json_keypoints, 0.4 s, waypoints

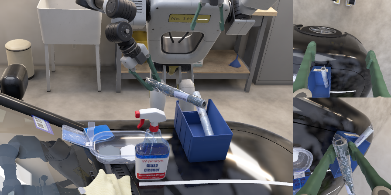R 668 -247 199, 0 55 -84, -55 70 46, 28. L 353 35 312, 0 0 -100, 0 100 0, 124. Camera 1847 -441 882, -84 12 -53, 11 99 6
{"right": {"points": [667.6, -312.2, 299.2, 681.2, -263.5, 187.7, 654.8, -229.7, 209.7]}, "left": {"points": [353.3, 34.6, 431.8, 353.2, 106.5, 311.7, 353.3, -37.5, 311.8]}}

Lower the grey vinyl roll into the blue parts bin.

{"right": {"points": [643.6, -255.1, 269.3, 633.1, -171.2, 183.5, 628.6, -158.7, 198.6]}, "left": {"points": [353.4, 34.3, 431.6, 353.3, 106.3, 311.6, 353.4, -37.7, 311.6]}}
